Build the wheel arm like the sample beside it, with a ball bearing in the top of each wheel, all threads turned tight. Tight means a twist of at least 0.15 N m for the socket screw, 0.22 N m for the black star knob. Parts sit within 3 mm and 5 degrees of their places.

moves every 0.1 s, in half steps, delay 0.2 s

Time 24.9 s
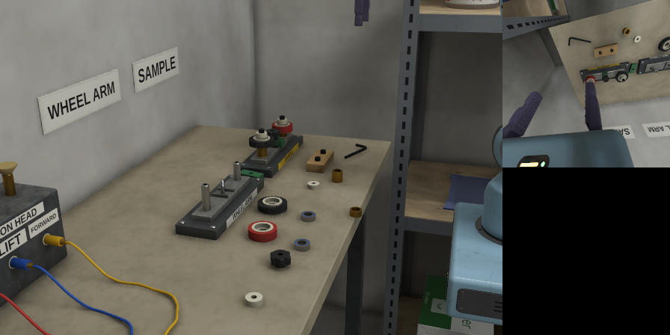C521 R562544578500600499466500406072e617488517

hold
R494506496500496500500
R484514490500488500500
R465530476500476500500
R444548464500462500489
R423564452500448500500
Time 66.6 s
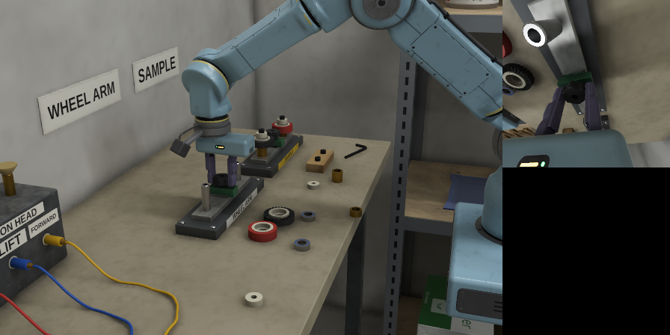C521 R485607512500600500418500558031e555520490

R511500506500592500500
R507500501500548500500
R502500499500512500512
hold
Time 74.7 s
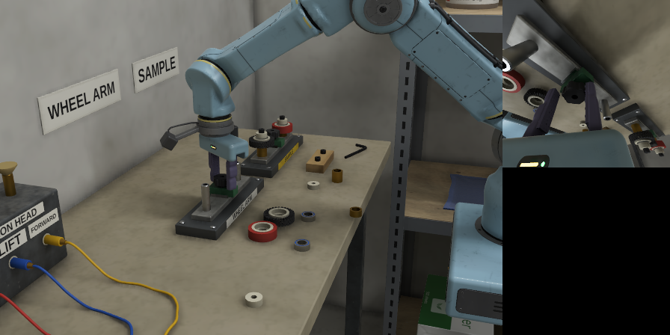C521 R486608513499600500439499579043e556520488

hold
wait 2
R498492501
R500480500
R500466500
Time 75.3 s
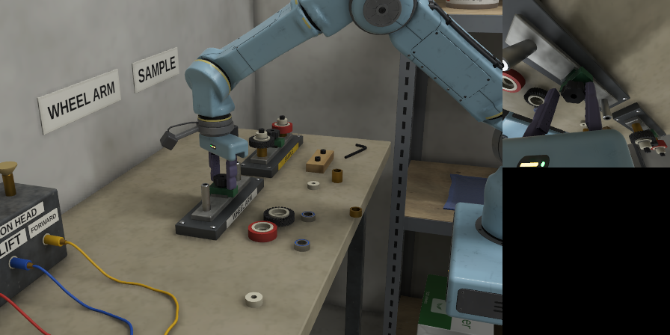C521 R486607513500600500439500580043e555520488

R503460501
R509470505
R520484511500500500490
R538494520
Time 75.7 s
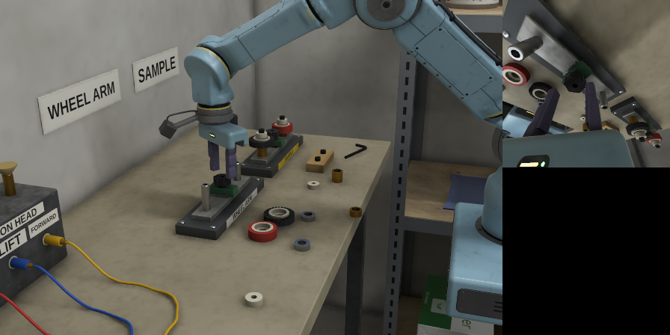C521 R486600513499600500439500579043e558517489

R556500531
R576506540
R587512546
R592516548
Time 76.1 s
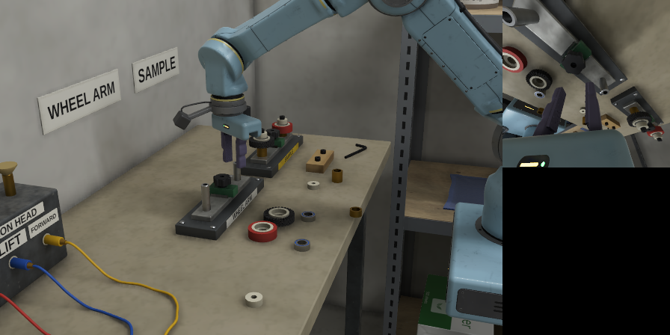C521 R494599518499600500439500579033e563512490

R595522549e544466533
R595524549
R593526550
R593526550
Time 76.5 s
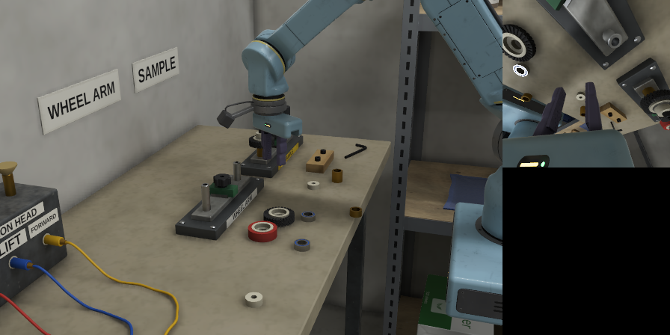C521 R516603529499600500439500579033e575503498

R593526550
R581520542
R566518534
R544512524
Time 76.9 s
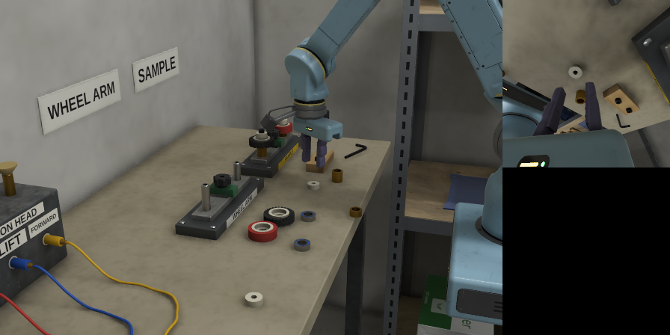C521 R537609540499600500439500579033e582499504

R526506514
R512502508
R503502503
hold
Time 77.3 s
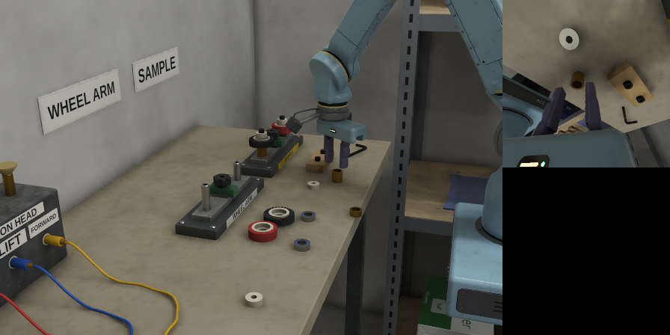C521 R545611544499600500439500579033e584498507

hold
hold
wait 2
R499508498
R501518497499500498500
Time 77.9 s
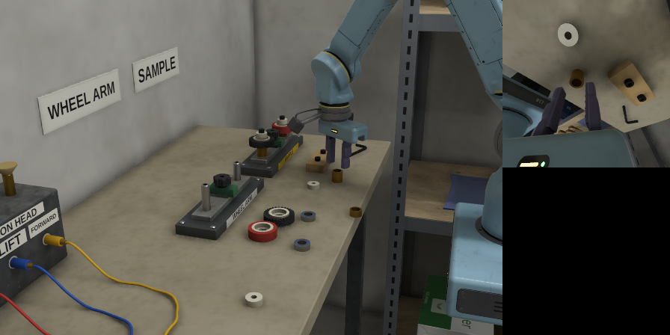C521 R546611544499600500439500579033e583498507

R501526497
R500530500
R500528500
R500518500
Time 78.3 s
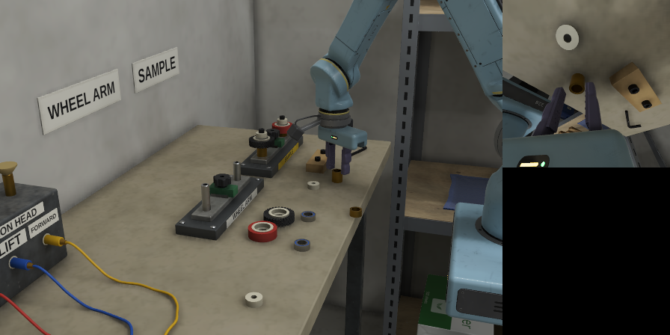C521 R546616544500600499439501579033e579500508

R501508497
R501502497
hold
R500500500500500500468
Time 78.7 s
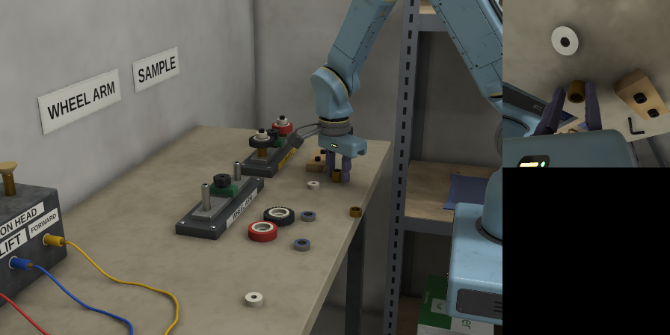C521 R546619544500600499439501580033e578501509

R500500500
hold
hold
hold
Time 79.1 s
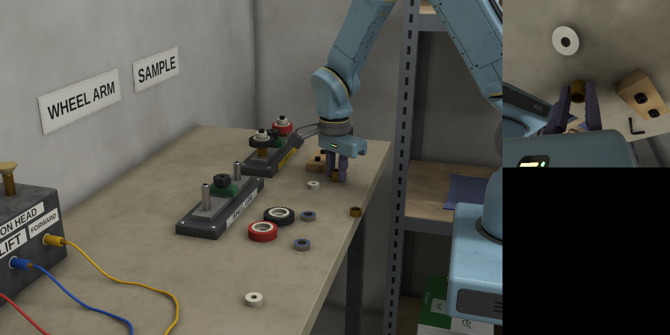C521 R546619544500600499439501580022e578501509

hold
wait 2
R500490500
R499478498
R492458493500496500500
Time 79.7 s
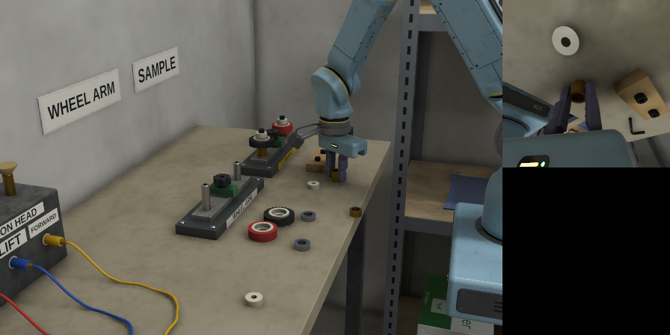C521 R546619544500600499439501580022e578501509

R482440484500490500500
R464424470500480500500
R445420457500472500500
R428432443500462500500
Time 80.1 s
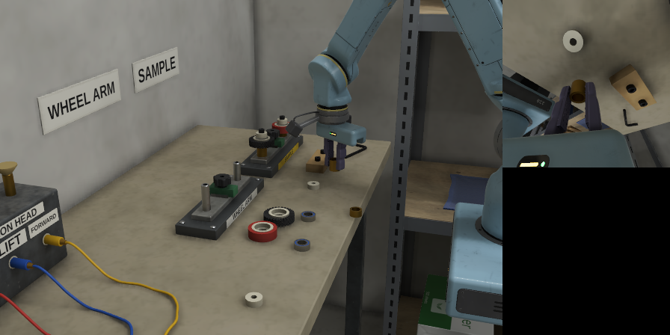C521 R543608541500600499435501576022e586496504

R417450434500456500500
R411472431500454500500
R408488430501452502500
R410498429501452502500
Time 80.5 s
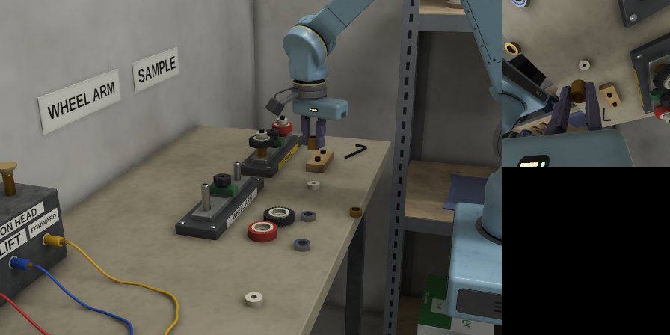C521 R527595529500600500416501554022e585497499

R410500429500452500500
R410502429500454500500
R410502429500452500500
R410500429501452502500
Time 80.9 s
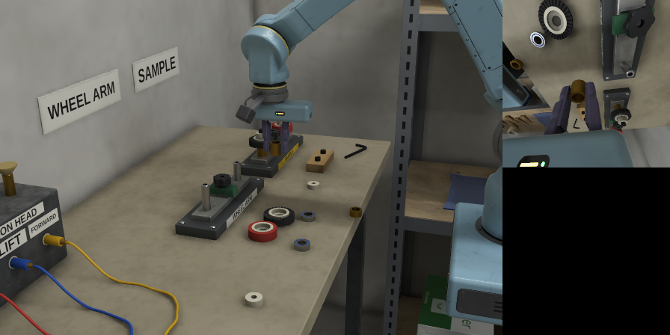C521 R509594515501600500403501524022e577501496

R414500432499456503500
R423502438498460501500
R438504451500466500500
R459510468501478502500
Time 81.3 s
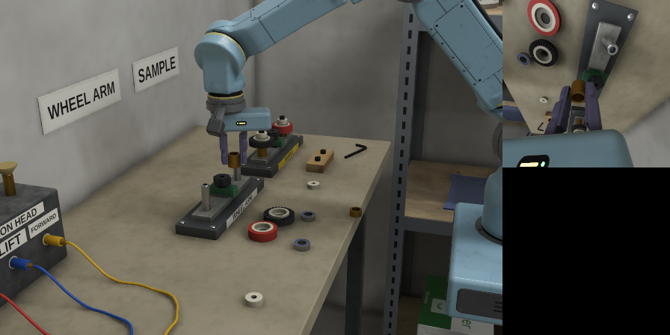C521 R490594500500600500401500489022e565511492

R476514480501488502500
R487510491500494500500
hold
R500500500
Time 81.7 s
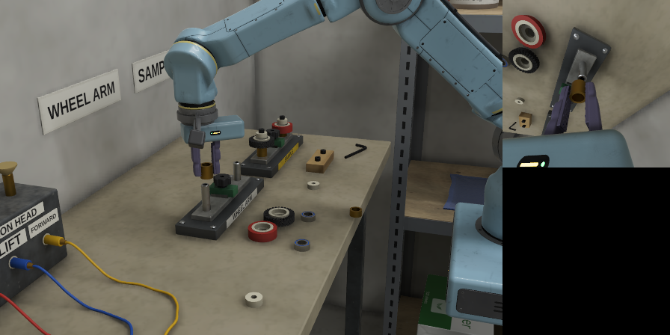C521 R480596492500600500404500471022e557518489

hold
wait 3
R503504501
R503508501
R502510499
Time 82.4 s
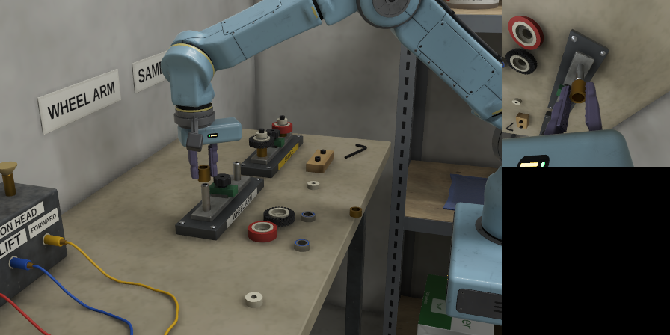C521 R479597491500600500405500470022e556519489

R500512500
R500512500
R500510500
R500506500
